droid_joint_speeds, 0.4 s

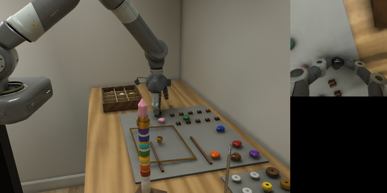R joints -22 48 10 93 -22 46 -55, 580 296 33, 1 2 -100, 18 98 3, 26, tips 0 -27 177, 30 126 156, 0 22 176, -30 126 156. Torso joints 744. Base. Camera 555 -752 486, -3 94 -35, 100 2 -3

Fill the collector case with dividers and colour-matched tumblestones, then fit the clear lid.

[0.00, 0.00, 0.00, 0.00, 0.00, 0.00, 0.00, 0.93, 0.000, 0.019, -0.009, 0.000, 0.000, 0.000, 0.000, -0.008, -0.007, 0.000, 0.000, 0.000, 0.000, 0.000, 0.000, 0.000]
